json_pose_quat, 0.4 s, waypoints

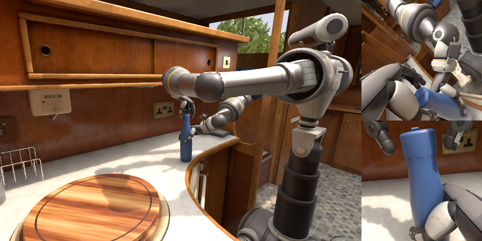R 484 331 999, 20 71 -67, 97 -26 1, 34, tips 11 16 103, 17 59 104, 3 67 105, -10 70 102, -24 70 92. L 478 317 1119, 1 0 -100, 9 100 0, 48, tips 12 -9 104, 20 -70 106, 6 -70 105, -8 -34 49, -18 -34 45. Camera -211 991 1345, 71 -66 -25, -67 -74 4
{"right": {"position": [0.484, 0.331, 0.999], "rotation": [0.244, -0.725, -0.556, -0.324], "gripper": 0.034, "thumb": [0.011, 0.016, 0.103], "index": [0.017, 0.059, 0.104], "middle": [0.003, 0.067, 0.105], "ring": [-0.010, 0.070, 0.102], "little": [-0.024, 0.070, 0.092]}, "left": {"position": [0.478, 0.317, 1.119], "rotation": [0.003, 0.047, 0.999, -0.001], "gripper": 0.048, "thumb": [0.012, -0.009, 0.104], "index": [0.020, -0.070, 0.106], "middle": [0.006, -0.070, 0.105], "ring": [-0.008, -0.034, 0.049], "little": [-0.018, -0.034, 0.045]}}

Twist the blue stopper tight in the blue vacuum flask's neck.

{"right": {"position": [0.485, 0.332, 0.998], "rotation": [0.245, -0.725, -0.556, -0.324], "gripper": 0.019, "thumb": [0.009, 0.041, 0.096], "index": [0.017, 0.055, 0.104], "middle": [0.004, 0.061, 0.103], "ring": [-0.010, 0.063, 0.101], "little": [-0.019, 0.065, 0.092]}, "left": {"gripper": 0.055, "thumb": [0.013, -0.006, 0.105], "index": [0.020, -0.073, 0.105], "middle": [0.005, -0.073, 0.105], "ring": [-0.008, -0.035, 0.054], "little": [-0.018, -0.033, 0.047]}}
